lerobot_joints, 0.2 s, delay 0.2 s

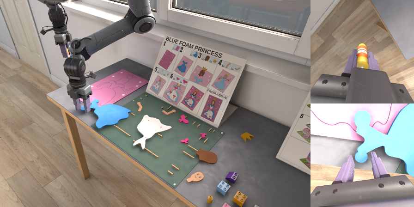R joints 38 -2 -129 94 -57 -52 9, 25 4 732, -4 1 -100, -2 -100 0, 42. L joints 51 59 -95 111 -58 -31 64, 307 288 830, 0 0 -100, -94 -34 0, 26. Torso joints 535. Base. Camera -641 -605 1391, 75 28 -60, 36 -93 0
{"right_j1.pos": 38.3, "right_j2.pos": -1.9, "right_j3.pos": -129.0, "right_j4.pos": 93.9, "right_j5.pos": -56.7, "right_j6.pos": -51.7, "right_j7.pos": 8.7, "right_grip.pos": 44, "left_j1.pos": 50.8, "left_j2.pos": 58.9, "left_j3.pos": -94.7, "left_j4.pos": 110.9, "left_j5.pos": -58.3, "left_j6.pos": -31.4, "left_j7.pos": 63.6, "left_grip.pos": 28, "t1.pos": 535.4, "forward.pos": 0.0, "left.pos": 0.0, "turn_left.pos": 0.0}

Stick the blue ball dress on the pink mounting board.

{"right_j1.pos": 38.2, "right_j2.pos": -1.9, "right_j3.pos": -129.0, "right_j4.pos": 94.0, "right_j5.pos": -56.6, "right_j6.pos": -51.8, "right_j7.pos": 9.0, "right_grip.pos": 19, "left_j1.pos": 50.8, "left_j2.pos": 58.9, "left_j3.pos": -94.7, "left_j4.pos": 110.9, "left_j5.pos": -58.3, "left_j6.pos": -31.4, "left_j7.pos": 63.6, "left_grip.pos": 16, "t1.pos": 535.5, "forward.pos": -0.1, "left.pos": 0.0, "turn_left.pos": 0.0}
